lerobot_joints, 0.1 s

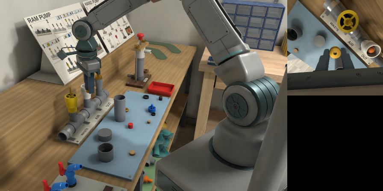R joints 6 43 37 91 -29 56 -43, 589 173 981, 0 -1 -100, 99 -13 0, 26. Torso joints 564. Base. Camera -204 589 1433, 67 -57 -48, -64 -77 4
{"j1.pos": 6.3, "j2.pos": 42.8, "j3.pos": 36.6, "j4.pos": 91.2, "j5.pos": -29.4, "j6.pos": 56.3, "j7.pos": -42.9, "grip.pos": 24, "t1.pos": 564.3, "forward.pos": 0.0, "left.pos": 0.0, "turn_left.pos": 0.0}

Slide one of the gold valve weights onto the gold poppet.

{"j1.pos": 1.9, "j2.pos": 43.6, "j3.pos": 36.2, "j4.pos": 81.6, "j5.pos": -27.1, "j6.pos": 63.6, "j7.pos": -38.9, "grip.pos": 0, "t1.pos": 564.3, "forward.pos": 0.0, "left.pos": 0.0, "turn_left.pos": 0.0}
